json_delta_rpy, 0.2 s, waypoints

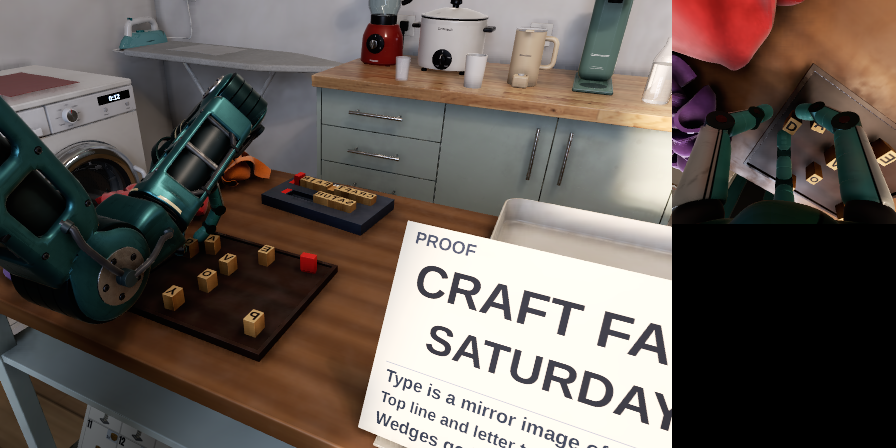R 470 139 36, -1 19 -98, 6 -98 -19, 32, tips 0 -24 153, 21 12 153, -20 12 152. Base. Camera 1 -355 406, 79 39 -47, 45 -89 2

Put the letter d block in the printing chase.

{"arm": {"position": {"x": 0.1, "y": 0.1, "z": -0.4}, "grip": 0.20, "thumb": {"thumb_x": 0.0, "thumb_y": 0.7, "thumb_z": -0.1}, "index": {"index_x": -0.8, "index_y": -0.4, "index_z": 0.0}, "middle": {"middle_x": 0.8, "middle_y": -0.5, "middle_z": 0.1}}, "base": {"forward": 0.2, "left": 0.0, "turn_left": 0.0}}
